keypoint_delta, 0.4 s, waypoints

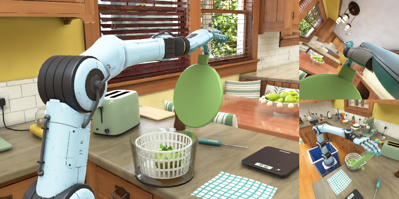R 223 97 1166, 61 61 51, 47 -79 39, 0, tips 60 104 85, 24 47 135, 5 125 149, -15 125 145, -34 123 122. Camera 506, -1 22 98, 100 3 0

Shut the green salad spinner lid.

R466509477502501498502501497t500500500i499499500r500500500l500500500
